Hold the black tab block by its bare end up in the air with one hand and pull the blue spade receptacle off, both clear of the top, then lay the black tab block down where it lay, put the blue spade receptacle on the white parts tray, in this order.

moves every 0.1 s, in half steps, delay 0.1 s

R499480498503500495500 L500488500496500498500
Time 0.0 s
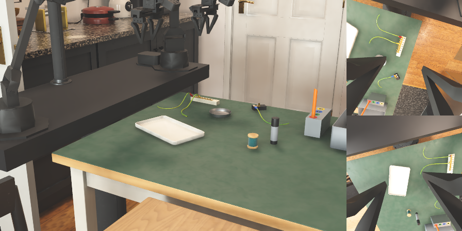C519 R477566634499600499552501586066 L529568690500600501552499585066

R497482497505504496500 L509494495496498498500
R498484494509508498500 L521504487496492498496
R498488489514518498500 L543522474496484498500
R497488481523528499500 L570546459495474497500
R496486477527534498500 L591560446496468495500
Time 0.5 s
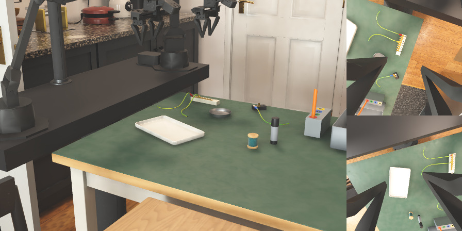C519 R477569633496600503558500582066 L534572688500600501547499588062

R495480473531538497500 L601568440495464494497
R495480473533540498500 L607570437496462495500
R495480473534542497500 L607570435495462494500
R495480473534542497500 L609570433495462494500
R495480473533542498500 L607570435495462494496
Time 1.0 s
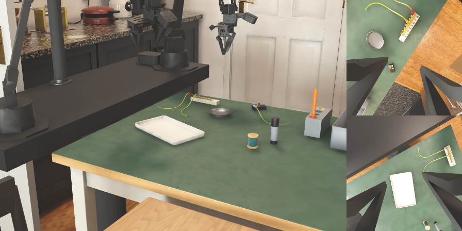C519 R477572629496597523578489562066 L553587677502600501523499597059

R495480473533542498500 L606574436493464495500
R496482474533542498500 L605576439495464497500
R496482474533542498500 L600584441495466494500
R498482473533542498500 L595592445496468495497
R498482476530540498500 L582590451496474495500
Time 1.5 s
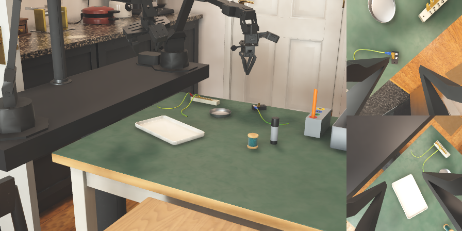C519 R477575624500591542592483536066 L571605666503600500499500600052

R499482477526536496500 L568582460496478495500
R498478483522528495500 L551562470496484495500
R498474489516520494500 L534538476
L523514483493494495500
R497470497 L515498487493496495497
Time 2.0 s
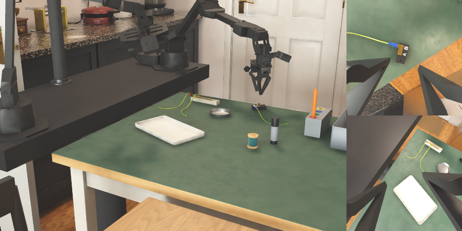C519 R477577621506585551597483517066 L579620661504600501489499599052

L512488490495498497497
hold
hold
hold
L508484493
L510496494
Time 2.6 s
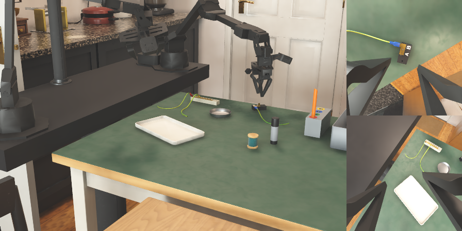C519 R476577621506585552597483516066 L580620661504600501488500599049

L515510493499500498500
L520530493
L523544490499500498500
L522546492499500498500
L518540490499500498491
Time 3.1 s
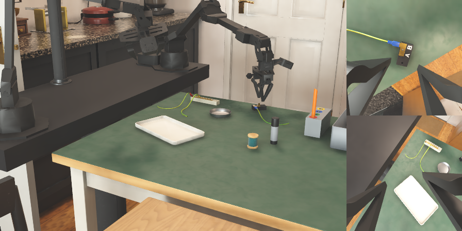C519 R476577621506585552597483516066 L582627660503600502488498599049

L513526491
L511510491495500497460
hold
L509492492
hold
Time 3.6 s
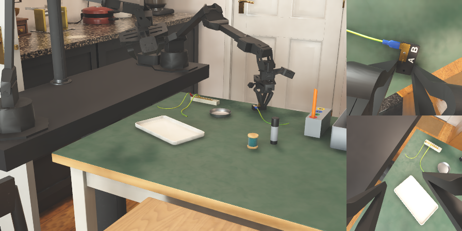C519 R476577621506585552597483516066 L583633660503600502488498599024

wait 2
R503472503506504492500 L506474498494504500500
R507476508508508493495 L503450497492508499500
R512482514512514495500 L502408499483518502500
R517488520515520495496 L497364497474524501500
R521496527519524497500 L484324487466530500500
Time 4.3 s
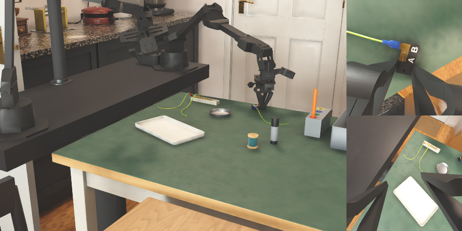C519 R478577622509584554598482512058 L582632661500600501494499600024

R523502530520524499500 L465306480459532498500
R523506533518524500500 L428326477457534500500
R523512533518524503495 L397354475460534500500
R523516533518524503500 L372388470463530500500
R525518532518524503500 L356412468465528499500
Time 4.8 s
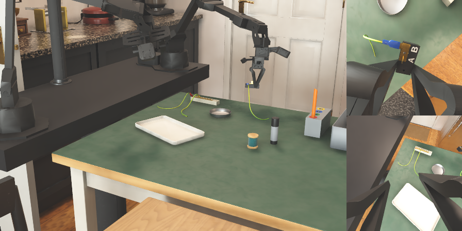C519 R482579627518577561598482494053 L570610659494598481516519597024

R526518533518526503500 L349430469467526499500
R526518533520526504495 L348440470467526499500
R524518534520526504500 L348444470469526500500
R524518534520524504500 L346446471469526500500
R526520536518524503500 L346446471469526500500
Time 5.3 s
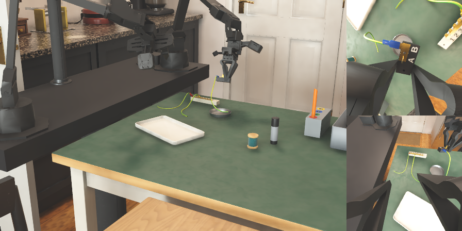C519 R487583633526570566596487476048 L542606654487594468532535588024

R527522538518524503495 L348446473469526500500
R529524541520526504500 L363448475470522502500
R532528544520526504500 L381450478473520502500
R534532549518524503500 L413452482477514501500
R536536554518522503495 L443454486
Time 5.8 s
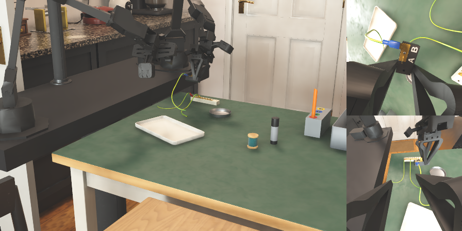C519 R493588640536563569591493459043 L515604650479588459544547577024

R534534552515520503500 L470456489486504499500
R532528549511516501500
R527512538509512498500 L495456494
R521502527
hold
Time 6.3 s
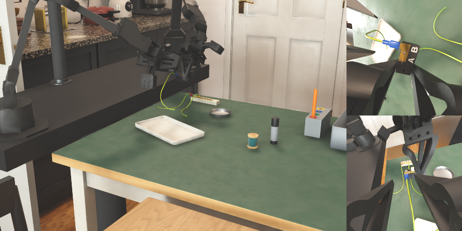C519 R497597648542559569586499449038 L510604649477587457546549575024

R512488511503502497497
hold
hold
hold
R507484505502500496500
hold
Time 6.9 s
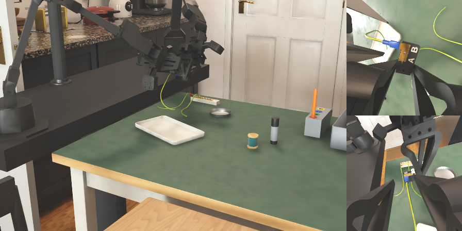C519 R498597649542558569585500448035 L510604649477587457545549575024

hold
R511488507502500496496
R513494510499502496491
R518500511
R519502513497502497496
R519500513497502497500
R516496510
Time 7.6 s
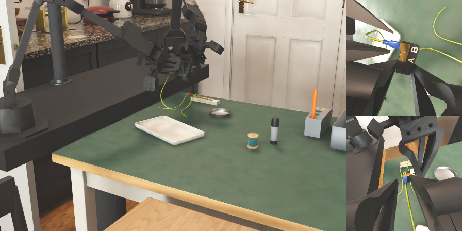C519 R499600650543560568585499447022 L510604649477587457545549575024

hold
hold
hold
hold
R508484506502500496478
hold
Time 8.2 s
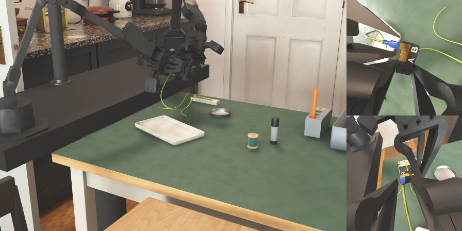C519 R500601651543560567585499447022 L510604649477587457545549575024

hold
hold
R510480502500502494500 L500462500493496501500
R513476497 L504472507500488503500
R518472490502504493500 L510484518507478508500
R521464485503506492500 L515494527513472510500
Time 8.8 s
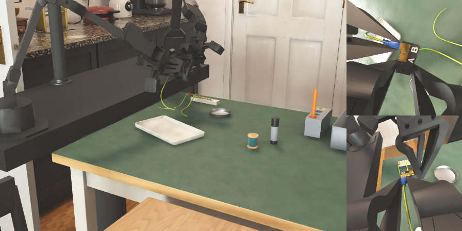C519 R500601651543561567585499447009 L510604650477588458540548578024

R523462480 L518496524508488501500
R521464482 L519492510494520487500
L518488500482548473500
L518484493474568464500
R523464478 L519490497
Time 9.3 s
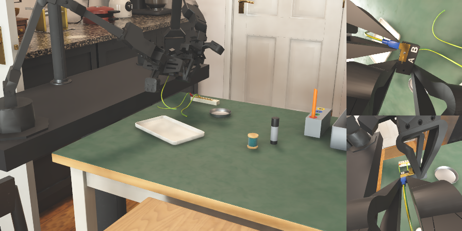C519 R500601651543560568585499448009 L510604650477587457550549571024

R526462472 L522500513499512490500
L524508525515474508500
R526462472 L521510534525448520500
R523464475 L519506528
L516498515505500496500
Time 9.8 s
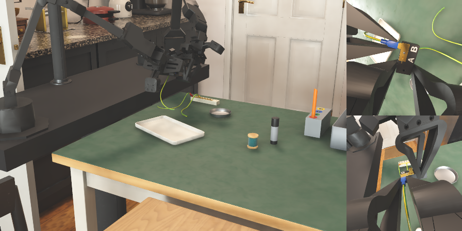C519 R500601651543560567585499447009 L510604651477588458537547580024

R521466479 L517490501486540478500
L515486493476566466500
R523464475 L517490496
R526462472503508492500 L520502512498512489500
R526462469 L522510526516472507500
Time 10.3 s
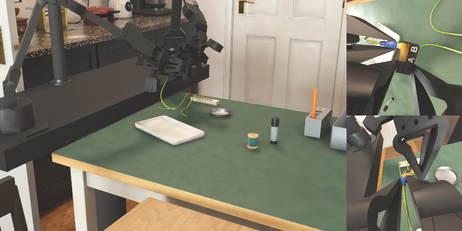C519 R500601652543560568585498448009 L510603649477587456558549565024

L520512533527446519500
R523462475 L518508530521460516500
R522464476 L515500514505502496500
R521464479 L514492501486542478500
L512488492476566466500
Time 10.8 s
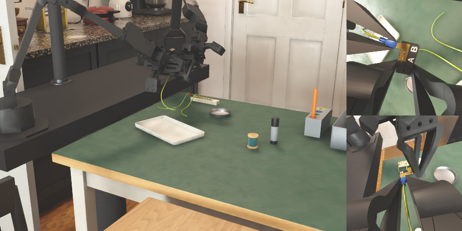C519 R501601651543560567585498447009 L511604651478588459543547577024

R522464476 L510490494481550474500
R517462486 L508496503497504497500
R512462492 L507502515514462517500
R510462497 L505504522523438527500
R507462499 L500498516
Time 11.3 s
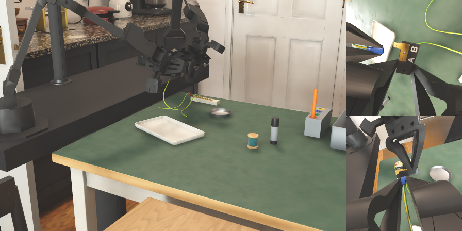C519 R503601648545560566584498445009 L513605653478589460547546575024

R507464502 L500490500498496501500
R505464503 L501484492488524489500
L501484489487526488500
L501484492
hold
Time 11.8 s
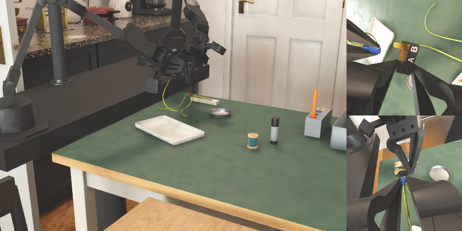C519 R503601648545560566583498445009 L513606653478589460550545574024

hold
hold
hold
R500460494502500493500 L519488494499496498500
R494454484500496494500 L540490497503490497500
R483448465498490494500 L577494500509480495500
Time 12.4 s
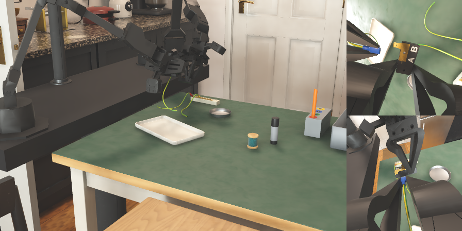C519 R503601647545560566584498445009 L513606653479589461550545574024

R473438450496484495500 L609496501516470494500
R469442442493480495500 L633498505519464494500
R471456441492476497500 L646500507522462492500
R473474447492474497500 L648502507522462492500
R478486453492472497500 L648502510522462492500
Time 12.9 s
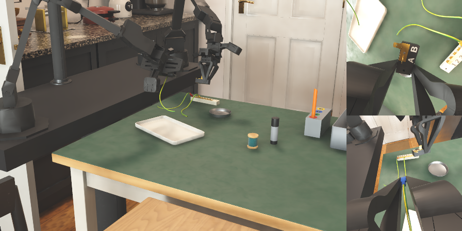C519 R497599638535565568590498456009 L534608655489595470534532588024

R480494459492472497500 L647502508523460493500
R484504463490472498500 L645502510523460493500
R489514465489472499500 L645506510525462492500
R491524465489474499500 L641514511522464492500
R491528465489474502500 L631528509520466493500
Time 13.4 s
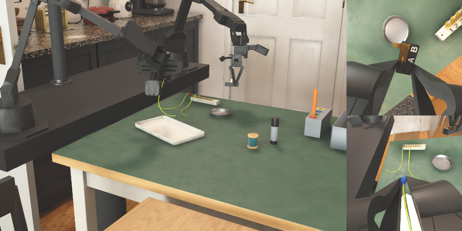C519 R493603631521570568596496474009 L561611657498599486510514598024

R491530465489472502500 L617546508518470493500
R494530466489472502500 L596564505513476494500
R494530466490472501500 L575578502510480494500
R495526470490476501500 L552574500
R498522473493480501500 L534562497502492496500
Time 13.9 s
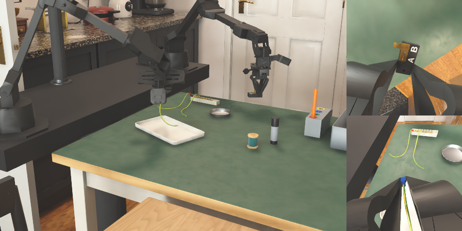C519 R489611624507576565600498492009 L580625659503600498493502600024

R500512482494484500500 L522538492
R504504486 L516516491
hold
R507492496 L511490491
hold
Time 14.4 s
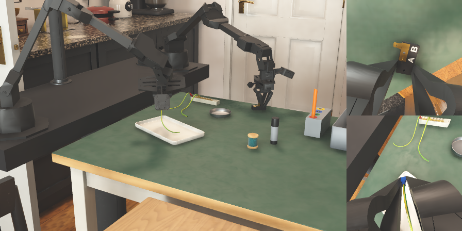C519 R488615621500578563600499501009 L582633660503600500491500600024

hold
hold
hold
L508490493497500497528
hold
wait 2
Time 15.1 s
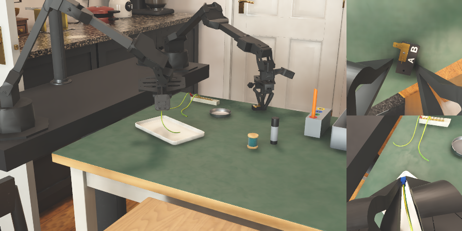C519 R488615621500578563600499501009 L583633659503600500491501600052

R507490499 L509486495
R507500499 L509474495
R506512498 L509458495
R503536497500500497500 L507426496
R502556496 L506392498
R496568495 L498360510
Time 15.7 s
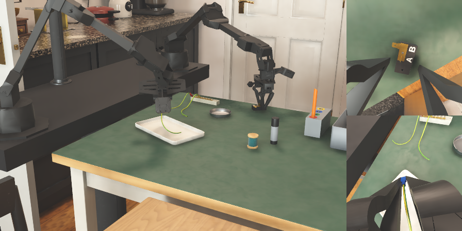C519 R488620621500578562600498502009 L582632661501600503490497600052

R496570495 L490332522
R499558496 L477330541
R500546497 L466352556
R500530497 L469382550
R503518497 L479406537
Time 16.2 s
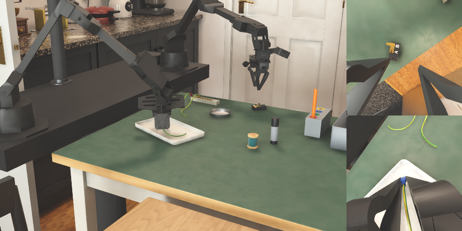C519 R487631620500578562600498502009 L576612669502600502491498600052

R503508497 L490428519
hold
L503450500
hold
R504494499502502499510
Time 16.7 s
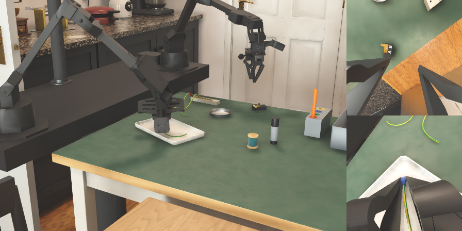C519 R487633620500578562600499502009 L574609672501600502491498600052

R504494499502502499507
hold
hold
hold
R504484499
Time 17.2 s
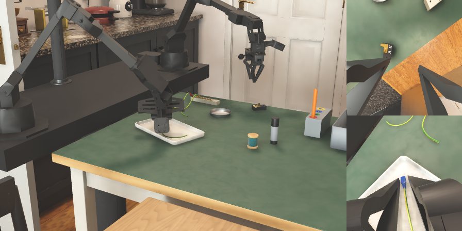C519 R487633620500578562600499502016 L574609672501600502491498600052

R504470499
R503440497497500497500
R500406494492500497503
R499376493484500493500
R493362492474500491508
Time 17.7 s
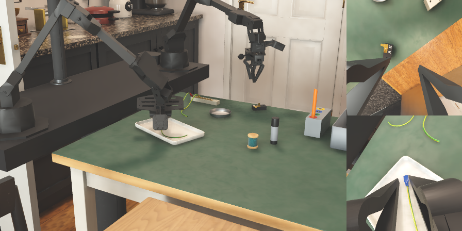C519 R486627619498581559600502500019 L574609672501600502491498600052

R487368490465498490500
R481378490461496488514
R482388492462496490500
R485398492465498490512
R493412495474498488500
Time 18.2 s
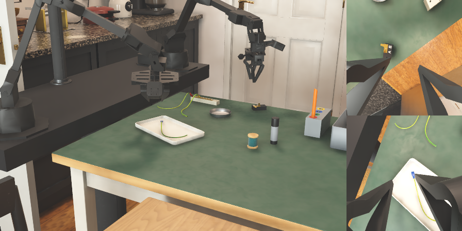C519 R481611617497593538600503500053 L574609672501600502491498600052

R500426497482498489500
hold
hold
hold
hold
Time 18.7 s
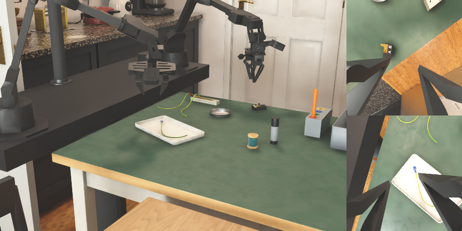C519 R480607616497596529600503501053 L574609672502600502491498600052

hold
hold
hold
hold
hold
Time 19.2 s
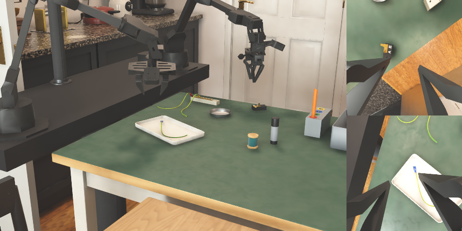C519 R480607616497596529600503501053 L574609672502600502491498600052

hold
hold
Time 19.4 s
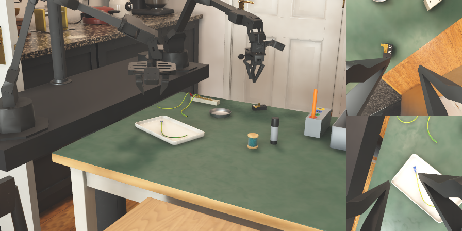C519 R480607616497596529600503501053 L574609672502600502491498600052

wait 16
R510460505
done
